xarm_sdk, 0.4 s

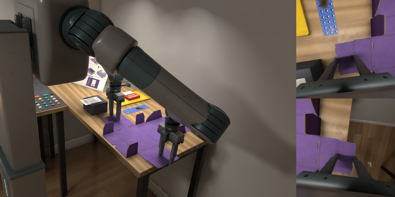R 455 -262 24, 0 3 -100, -2 -100 -3, 64. L 461 199 24, 0 -3 -100, -1 -100 3, 64. Base. Camera -283 -891 766, 62 67 -42, 76 -64 10
right.set_servo_cartesian([454.9, -261.6, 23.9, -178.2, -0.2, -1.1])
right.set_gripper_position(424)
left.set_servo_cartesian([460.9, 198.7, 23.9, 178.3, -0.1, -0.5])
left.set_gripper_position(426)
base.move(0.0, 0.0, 0.0)

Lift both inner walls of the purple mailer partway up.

right.set_servo_cartesian([455.9, -223.7, 67.8, -185.0, -0.5, -0.7])
right.set_gripper_position(412)
left.set_servo_cartesian([460.6, 160.7, 68.4, 185.2, -0.1, -0.9])
left.set_gripper_position(415)
base.move(0.0, 0.1, 0.0)
